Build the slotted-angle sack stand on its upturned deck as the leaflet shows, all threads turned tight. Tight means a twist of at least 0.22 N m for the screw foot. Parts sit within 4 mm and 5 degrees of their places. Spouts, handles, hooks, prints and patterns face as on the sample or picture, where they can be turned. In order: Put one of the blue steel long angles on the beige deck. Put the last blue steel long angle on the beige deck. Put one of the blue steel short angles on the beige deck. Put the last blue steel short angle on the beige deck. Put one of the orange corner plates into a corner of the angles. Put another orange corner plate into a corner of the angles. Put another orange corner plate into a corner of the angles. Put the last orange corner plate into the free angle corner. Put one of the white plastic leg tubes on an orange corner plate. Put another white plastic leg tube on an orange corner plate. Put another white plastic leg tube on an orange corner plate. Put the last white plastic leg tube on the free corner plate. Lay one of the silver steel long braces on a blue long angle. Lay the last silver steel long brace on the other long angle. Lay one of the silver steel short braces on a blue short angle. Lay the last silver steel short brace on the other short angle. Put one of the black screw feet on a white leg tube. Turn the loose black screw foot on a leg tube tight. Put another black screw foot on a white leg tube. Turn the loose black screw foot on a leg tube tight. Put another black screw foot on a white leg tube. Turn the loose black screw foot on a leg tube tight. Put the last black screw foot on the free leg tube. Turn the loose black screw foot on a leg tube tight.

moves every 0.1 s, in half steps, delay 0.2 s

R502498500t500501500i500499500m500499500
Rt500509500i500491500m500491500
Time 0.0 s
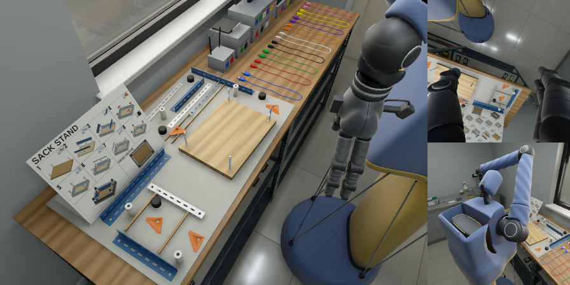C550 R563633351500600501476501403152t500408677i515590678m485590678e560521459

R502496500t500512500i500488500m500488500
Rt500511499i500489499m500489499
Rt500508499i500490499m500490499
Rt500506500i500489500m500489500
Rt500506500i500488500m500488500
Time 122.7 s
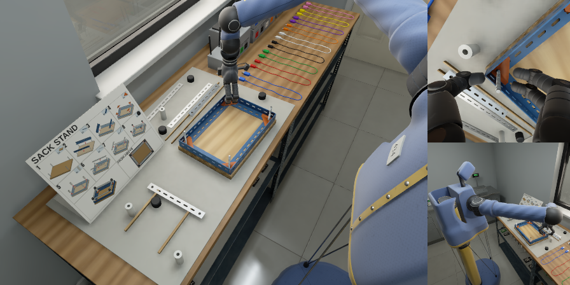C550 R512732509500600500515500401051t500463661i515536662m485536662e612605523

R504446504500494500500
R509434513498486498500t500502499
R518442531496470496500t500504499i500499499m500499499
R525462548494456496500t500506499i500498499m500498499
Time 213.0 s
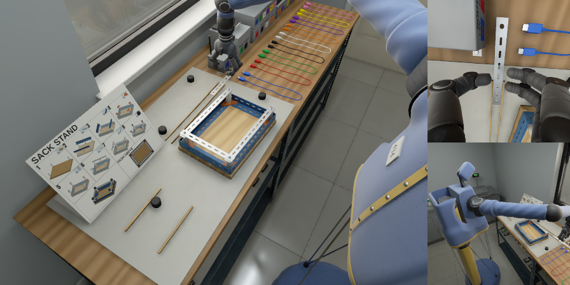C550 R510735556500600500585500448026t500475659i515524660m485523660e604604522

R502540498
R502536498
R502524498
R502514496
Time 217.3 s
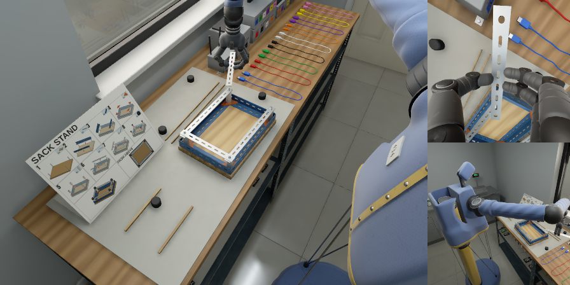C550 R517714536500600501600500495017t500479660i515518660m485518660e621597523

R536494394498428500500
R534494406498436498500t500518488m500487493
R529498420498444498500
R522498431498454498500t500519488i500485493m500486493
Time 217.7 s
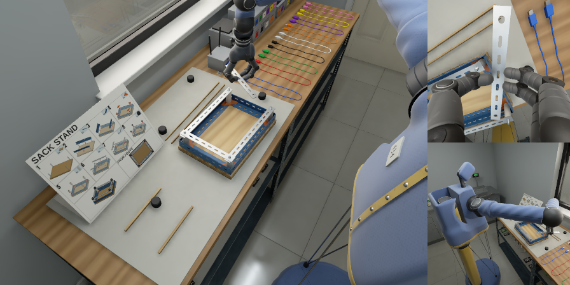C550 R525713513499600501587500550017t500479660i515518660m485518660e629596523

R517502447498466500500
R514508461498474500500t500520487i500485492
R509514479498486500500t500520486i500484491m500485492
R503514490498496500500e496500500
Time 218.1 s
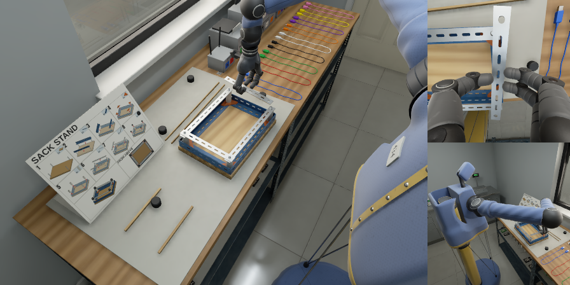C550 R531714498500600501564499577017t500479660i515518661m485518661e631597523

R500508496
hold
R502496496500500500500
hold
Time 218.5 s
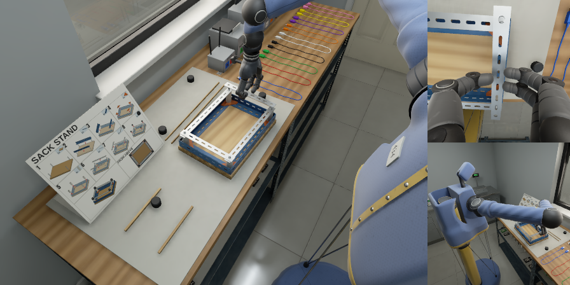C550 R532717496500600500559500581017t500479660i515518660m485518661e630597523

hold
hold
hold
R502502498500500498500
R502506500498500496500
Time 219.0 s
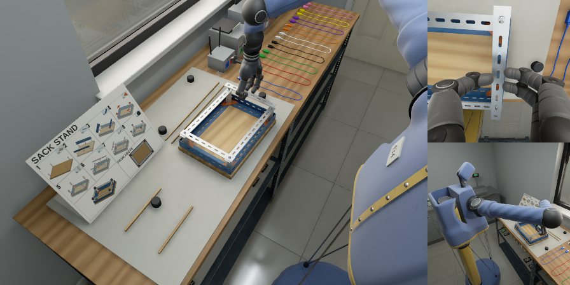C550 R532717496500600500559500581017t500479660i515518660m485518661e630597523

R502504498
hold
R502496496
hold
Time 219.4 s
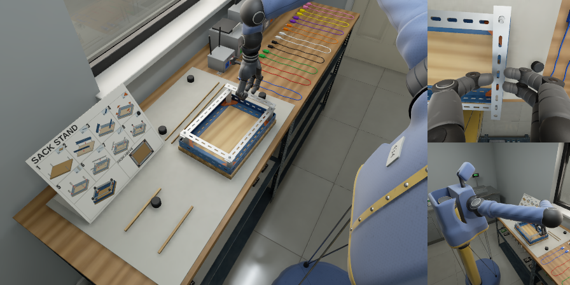C550 R532719496502600499559500581017t500479660i515518660m485518661e629597523

hold
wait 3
R500500496
R500504496
R502504496
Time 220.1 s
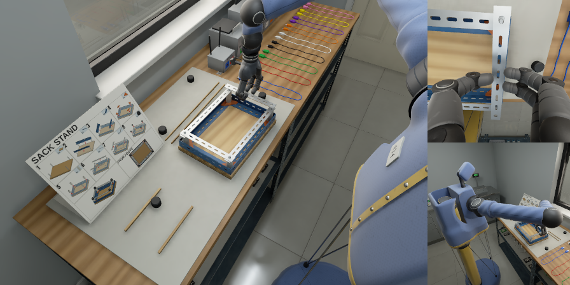C550 R532719496502600499559500581017t500479660i515518660m485518661e629597523

R502504496
R500504498t500521485
R500504498
R502504496
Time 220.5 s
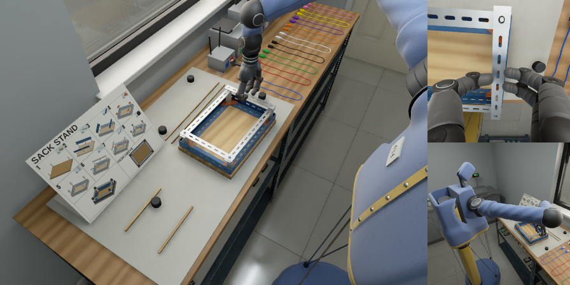C550 R532721496502600499559500581017t500479660i515518660m485518661e628598523

R502502496
hold
hold
R502504498
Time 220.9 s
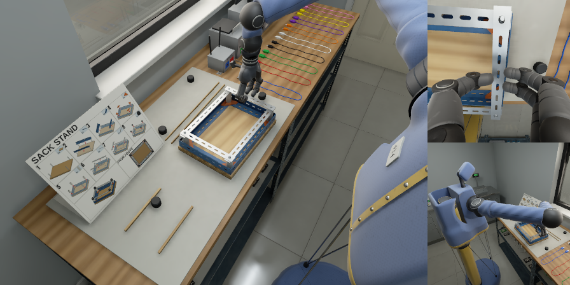C550 R532722496502600499559500581017t500479660i515518661m485518661e628599523

R502510498
R500506498
hold
hold
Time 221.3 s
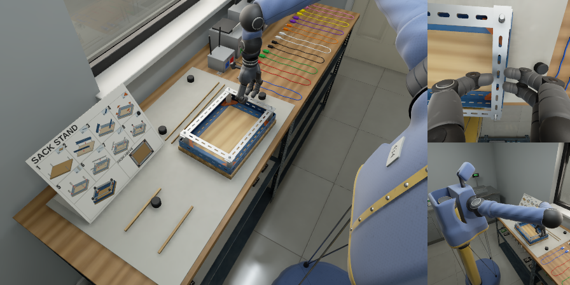C550 R532724496502600499559500581017t500479659i515518661m485518661e628599523

hold
Rt500511494i500491496m500492497
R502498496t500500501i500499500m500499500
Rt500498500i500501500m500501500
Rt500497500i500503500m500503500
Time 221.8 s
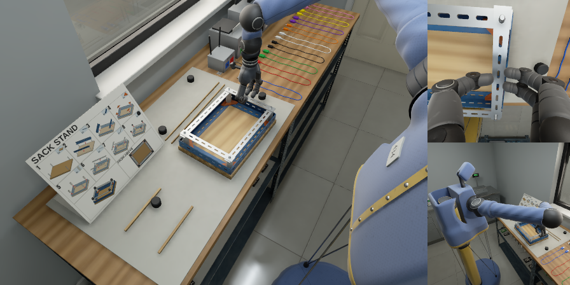C550 R532724496502600499559500581017t500479659i515518661m485519661e627599523

Rt500496500i500505500m500505500
R500498498t500497500
Rt500499499i500502499m500502499
Rt500501499i500500499m500500499
R500488496t500494499i500507499m500507499
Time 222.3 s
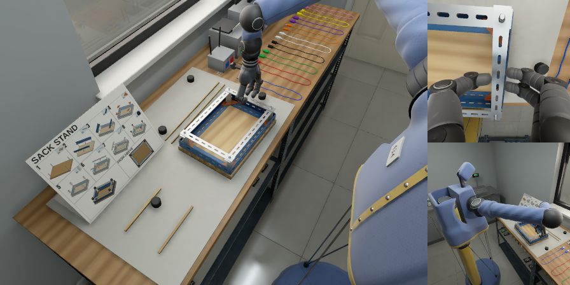C550 R532724496502600499559500581025t500475660i515522661m485522661e627599523

R500474496t500493500i500508500m500508500
R496460502500502500500
R487450511500506500500t500497500m500503500
R468458528500510500500e476482497
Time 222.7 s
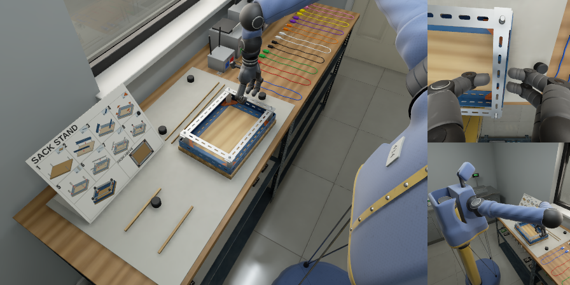C550 R532722496502600499559500581034t500471659i515528660m485528660e628599523

R447482547502518498500e450478497
R426504564502524498500
R413514579502530498500
R407518587502532498500
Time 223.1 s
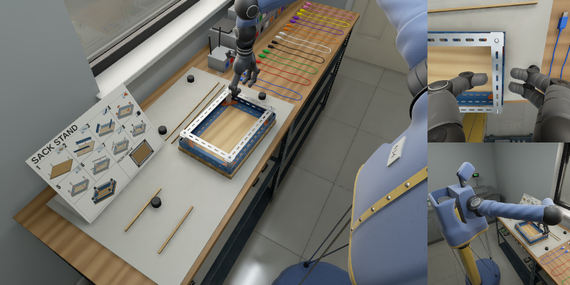C550 R525715502502600499565500576040t500468659i515530660m485530660e623595523

R403518588504534498500e399502486
R403518586504534500500e389504479
R403516588506532500500
R405518589506532500500
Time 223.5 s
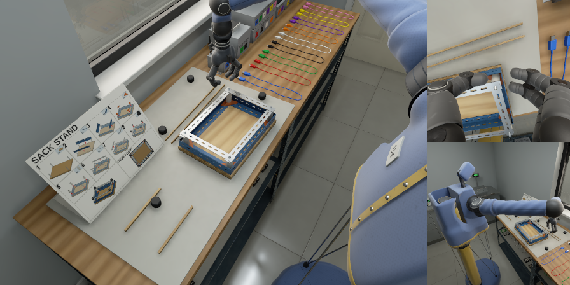C550 R504719521504600499581497558040t500468659i515530660m485530660e603594521

R405518589506534500500
R411518583506532500500
R420516573506528500500
R434514560506524500500
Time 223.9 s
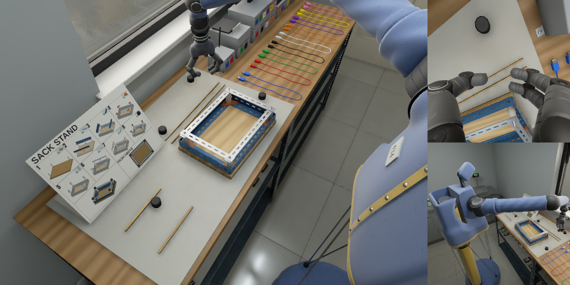C550 R483724541505600499593495536040t500468659i515530660m485530660e577598514

R449514545506518500500
R468516528504510502500
R487518511504504502500
R500514502
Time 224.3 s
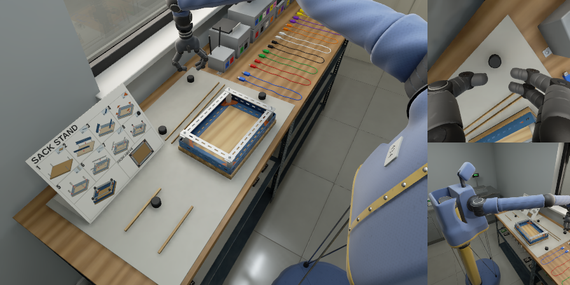C550 R467728555506600500598494518040t500468659i515530660m485530660e554607503

R504506498
hold
hold
hold
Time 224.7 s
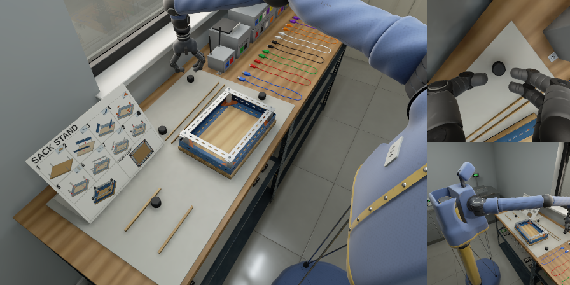C550 R465732557506600501598494517040t500468659i515530660m485530660e551610501

hold
hold
R506496496
hold
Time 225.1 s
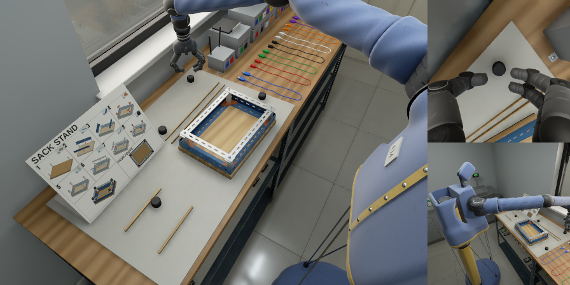C550 R465732557505600501598494517040t500468659i515530660m485530660e551610501

R504494496
hold
R502496496
R502500496
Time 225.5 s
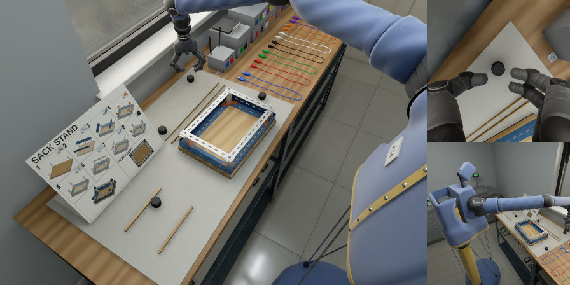C550 R466732557505600501598495517040t500468659i515530660m485530660e552610502

R502512498
R502528498500502500500
R502544498
R504554498t500506500i500496500m500496500
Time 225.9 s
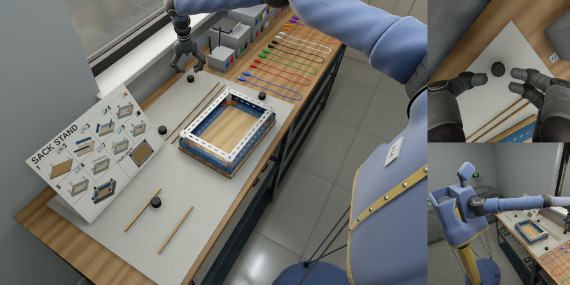C550 R466734557506600501598494517040t500468659i515530660m485530660e551611501

R504544498t500507500i500495500m500495500
R504528496i500495500m500495500
R502508496i500495500m500495500
Rt500497500i500495500m500500499
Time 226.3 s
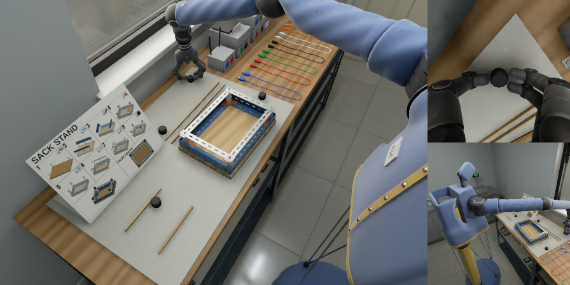C550 R466745557506600501599494516031t500473659i515527660m485527660e548618499

Ri500495500
Ri500495500
R502498496i500495500
Ri500495500m500500501
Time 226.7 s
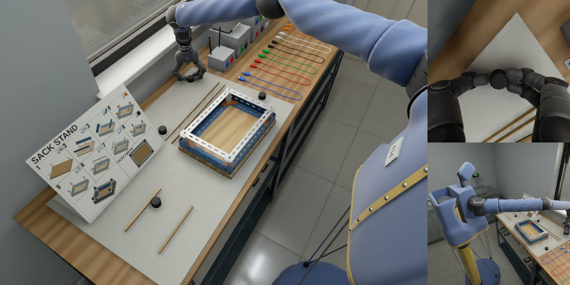C550 R466745557505600501599494516030t500472659i515522660m485526660e548619499

Rt500502500i500499500m500501501
Rt500506498i500498498m500497499
Rt500509497i500496497m500494498
Ri500495497m500495498
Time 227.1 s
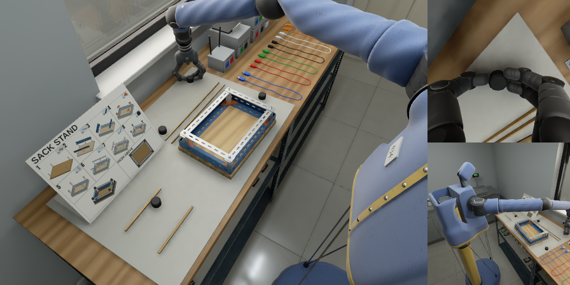C550 R466746557505600501599494516029t500471659i515518660m485527660e548619499

Rt500508497i500493497m500494498
Rt500509496i500492496m500493497
hold
Rt500511495i500490496m500491497
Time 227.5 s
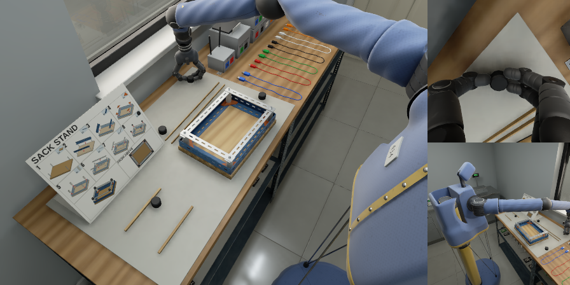C550 R466746557505600501599494516025t500474658i515518660m485525659e548619499

hold
hold
hold
hold
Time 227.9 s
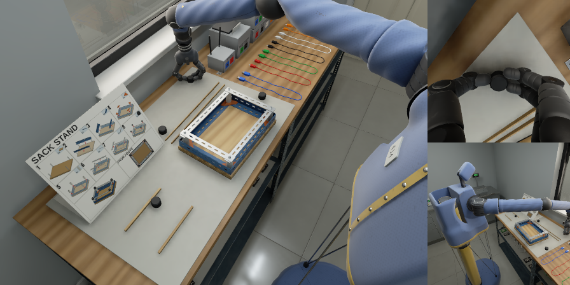C550 R466746557505600501599494516024t500474659i515517660m485524659e548619499

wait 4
R504482494
R506468492500498500500
R517458483500488500500
R532454468500478500500
R549454451498466500500t500512494
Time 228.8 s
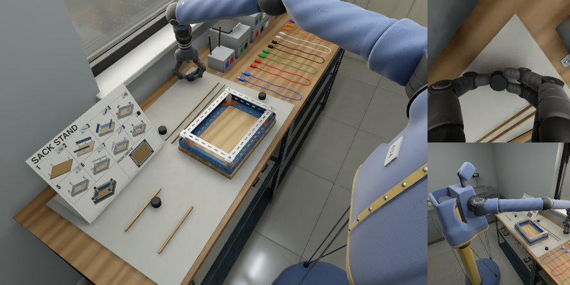C550 R466743557505600501598494517024t500474659i515517660m485524659e550617500

R560456437498454500500t500513494i500490495m500491497e586466545
R570454426498446500500t500514493i500489495m500490497e596464544
R579452418498440500500t500515492i500487494m500489496
R581448413498436500500
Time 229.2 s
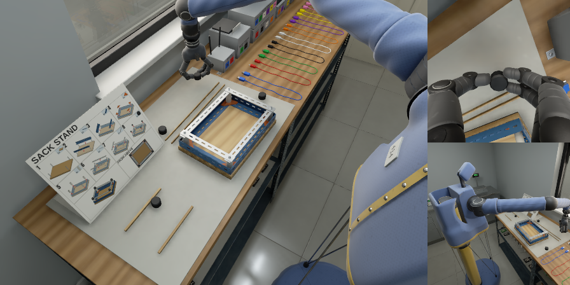C550 R475734547505600503591495541024t500474659i515517660m485524659e568606510

R585448411498434498500
R581450415498438498500
R575454420498442498500
R564460432498450496500e558482509
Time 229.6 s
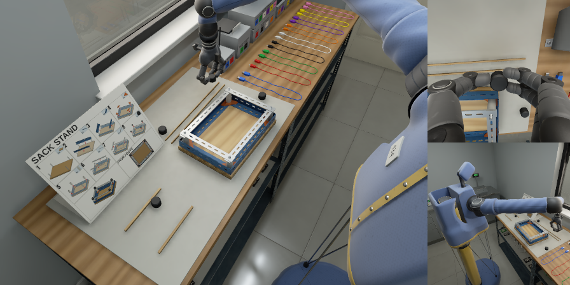C550 R495722527502600505558495581024t500475659i515517660m485524659e592596518

R553468443498458496500e542482504
R541478456498468498500e534494504
R530490468498478498500
R519502481500486498500
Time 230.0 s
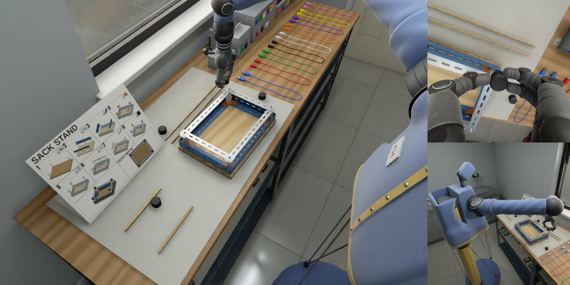C550 R507715515501600506529494596024t500475659i515517660m485524659e607591521

R509512490
R502510496
R500502496498500498500
hold
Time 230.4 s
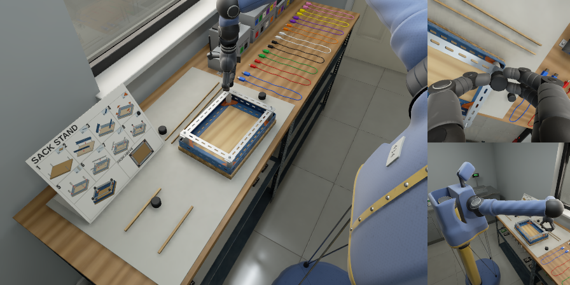C550 R511716511501600506518494598024t500475659i515517660m485524659e610592522

hold
hold
R502496498
hold
hold
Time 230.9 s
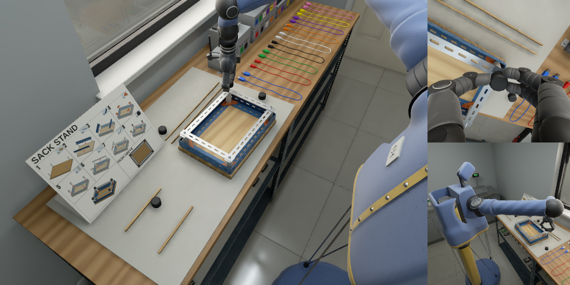C550 R511716511502600505518495598024t500475659i515517660m485524659e610592522

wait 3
R500496498
hold
R500498496
hold
hold
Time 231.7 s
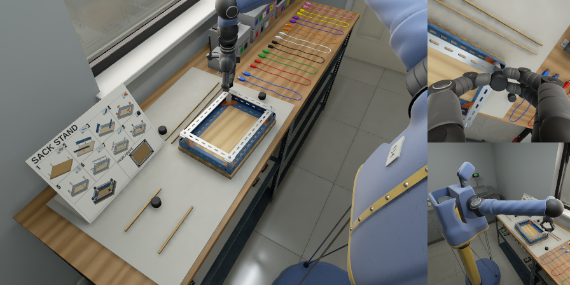C550 R511716511502600505518495598024t500475659i515517660m485524659e610592522

hold
R502500494
R502504494
R500506496
R500504496
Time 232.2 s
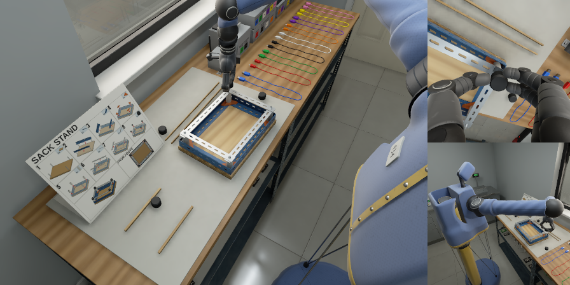C550 R511717510502600505518495598024t500475659i515517660m485524659e609592522

R500504496t500513493i500489494m500491498
R502504498t500511494i500491495m500493498
R502504498
R502504498t500512493m500492497
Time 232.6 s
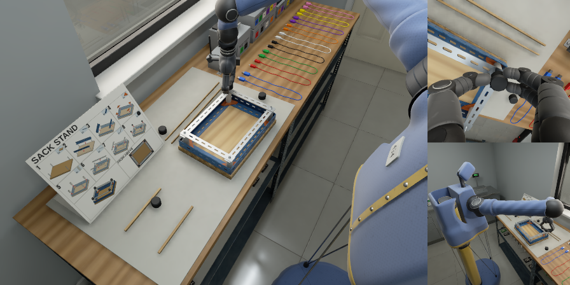C550 R511719510502600505518495598024t500475659i515517660m485524660e609593522

R502506498t500514493i500489494m500491497
R502496498t500515492i500488493m500490496
Rt500516491i500487493m500489496
hold
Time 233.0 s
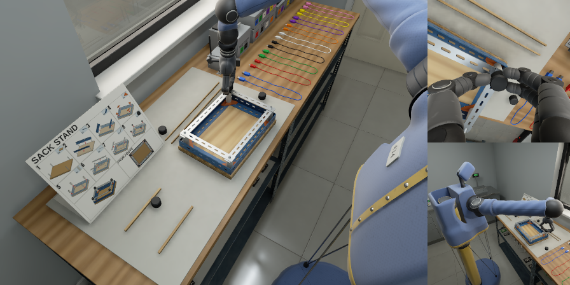C550 R511720510502600505518495598024t500474659i515517660m485524660e609593522

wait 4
R500496498
R498498498
R500500498
R500500496t500512494i500490495m500493498
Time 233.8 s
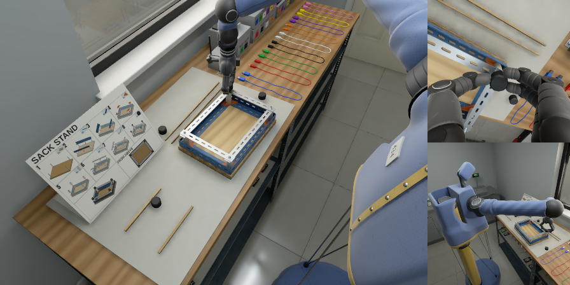C550 R511720510502600505518495598024t500474659i515517660m485524660e609593522

R502500494i500491495
R504500496
hold
R506498498i500490495
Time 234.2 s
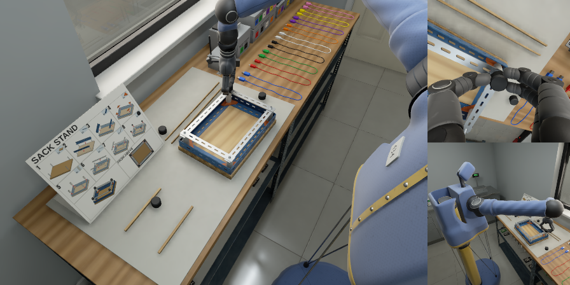C550 R511720510502600505518495598024t500474659i515517660m485524660e608594522

R506500498t500514492i500489494m500491497
R506500500t500515491i500488493m500490496
R504500502t500516491m500489496
hold
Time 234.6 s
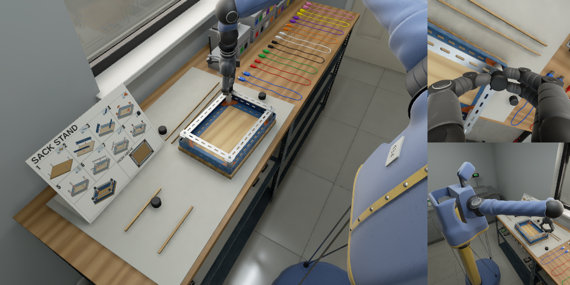C550 R511721510502600505517495598024t500474659i515517660m485525660e609594522

R502500502502500500500
hold
R500500500
hold
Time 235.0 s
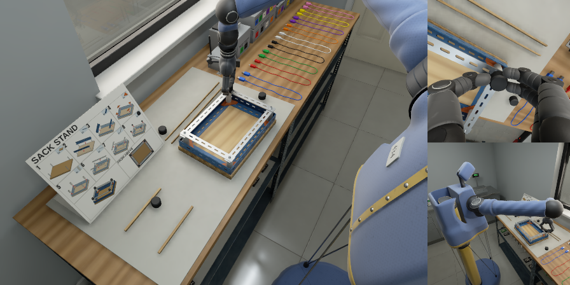C550 R511721510501600505518495598024t500474659i515517660m485524660e609594522

R502500500
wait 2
R504500502500532500500t500515492i500489494m500491496
R504500502498566502500t500512494i500492496m500493497
R504500504498584502500t500510495i500494497m500495498
R506500504498594502500t500508496i500495498m500496499e504512502
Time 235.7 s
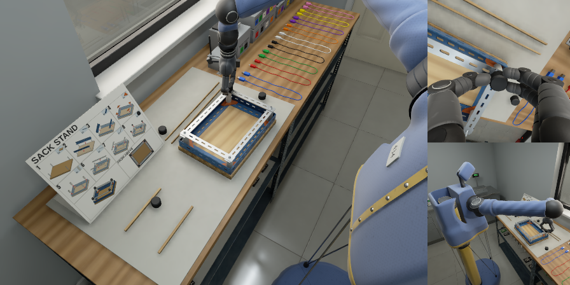C550 R511721510501600505520495598024t500474659i515517660m485524660e609595522

R506500502498598502500t500507496i500496498m500497499
R506500502498598502500t500507497
R506498502498600504500t500506497i500497499m500498500e516518503
R508498500500600504500i500496499m500497500
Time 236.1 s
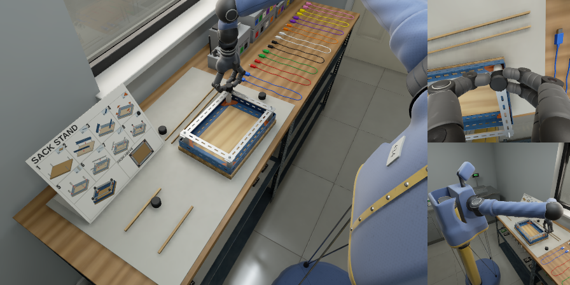C550 R511721511502600502581497559024t500474659i515516660m485524660e610597522

R508498500500598504500e518514503
R506500498500596502500e512512503
R506498496500594502500
R506498496500594500500
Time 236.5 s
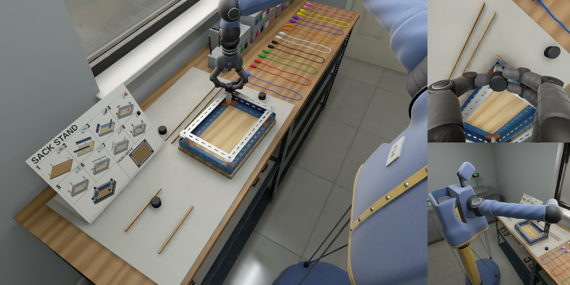C550 R512721511500600500599500489024t500474658i515516660m485525660e614600523

R506498496500594500500e502506500
R504498494500594502500
R504498494500594502500i500498499m500496499
R504498494500594500500t500505498
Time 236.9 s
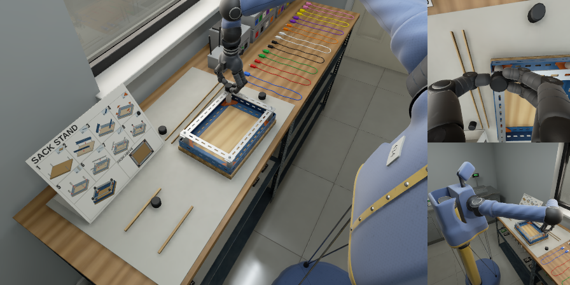C550 R513721511500600500568500426024t500475658i515516660m485526660e615602523

R502498494500594500500e498506500
R500498494500594500500m500495498
R500498494500594500500
R498498494500594500500
